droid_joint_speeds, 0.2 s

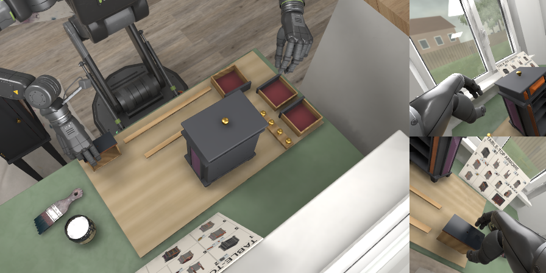R joints 112 82 -117 126 55 -56 56, 429 -340 897, 1 -1 -100, 100 -1 1, 60, tips 15 9 125, 23 84 126, 6 84 125, -10 40 66, -21 39 59. L joints 103 59 -93 94 99 -22 13, 618 197 1087, 35 -50 -80, -80 29 -53, 24, tips 15 -27 124, 24 -66 126, 6 -67 126, -9 -40 66, -21 -39 60. Torso joints 255. Base. Camera 967 -325 1887, -34 26 -90, 59 81 1

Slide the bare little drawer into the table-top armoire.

[-0.04, -0.01, -0.02, -0.01, -0.06, 0.03, 0.04, 0.38, 0.000, 0.000, 0.000, 0.000, 0.000, 0.000, 0.000, 0.000, 0.000, 0.000, 0.000, 0.000, 0.000, 0.000, 0.000, 0.00, 0.00, 0.00, 0.00, 0.01, 0.00, -0.01, 0.74, 0.000, 0.000, 0.000, 0.000, 0.000, 0.000, 0.000, 0.000, 0.000, 0.000, 0.000, 0.000, 0.000, 0.000, 0.000, 0.000, 0.000, 0.000, 0.00]
